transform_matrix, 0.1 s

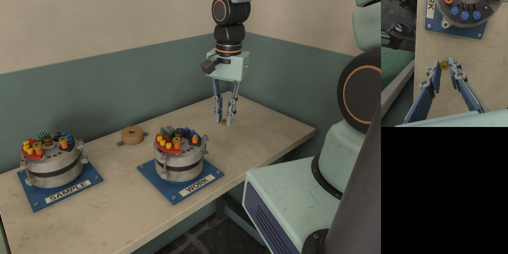R 419 60 137, 0 -1 -100, 68 73 -1, 19. Base. Camera -203 349 513, 82 -25 -52, -29 -96 0
matrix: -0.731 0.683 0.002 0.419 0.683 0.731 -0.009 0.060 -0.008 -0.006 -1.000 0.137; gripper: 0.019
base: 0.000 0.000 0.000

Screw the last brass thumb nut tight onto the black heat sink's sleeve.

matrix: -0.930 0.368 -0.003 0.402 0.368 0.930 -0.001 0.093 0.002 -0.002 -1.000 0.148; gripper: 0.000
